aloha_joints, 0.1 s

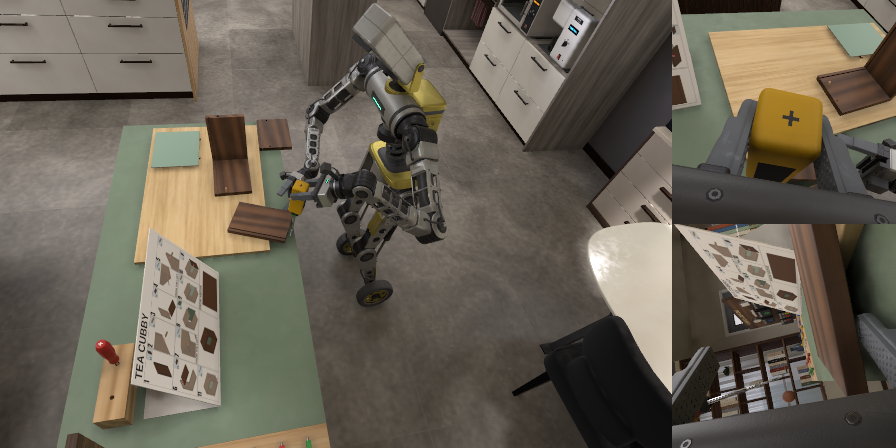R joints 40 13 -82 86 -53 -29 8, 491 140 928, 73 68 -7, -5 -5 -100, 109. L joints 18 64 11 114 -90 66 -12, 483 320 1178, 73 -50 -47, -57 -82 0, 42. Torso joints 466. Base. Camera 709 1097 2019, -27 -58 -77, -95 30 11
[0.318, 1.118, 0.199, 1.994, -1.578, 1.156, -0.206, 0.38, 0.700, 0.224, -1.428, 1.496, -0.931, -0.512, 0.143, 0.99, 0.466, 0.000, 0.000, 0.000]

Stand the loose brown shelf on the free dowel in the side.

[0.319, 1.118, 0.199, 1.992, -1.576, 1.156, -0.208, 0.29, 0.707, 0.184, -1.416, 1.435, -0.949, -0.490, 0.162, 1.00, 0.466, 0.000, 0.000, 0.000]
